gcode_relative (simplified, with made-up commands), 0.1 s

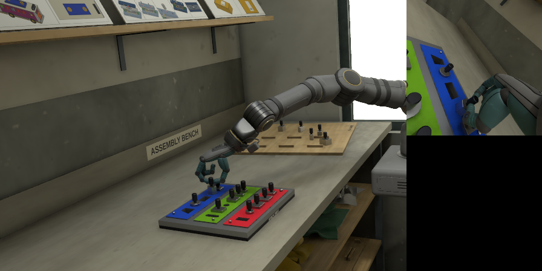R 503 528 47, 16 10 -98, 87 45 19, 3, tips 15 27 90, 15 48 92, 5 37 53. Base. Camera -131 1539 433, 52 -83 -21, -85 -51 -10

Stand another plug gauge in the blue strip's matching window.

G91 G1 X-0.3 Y0.0 Z-1.6 A0.0 B0.0 C0.0 S0.0
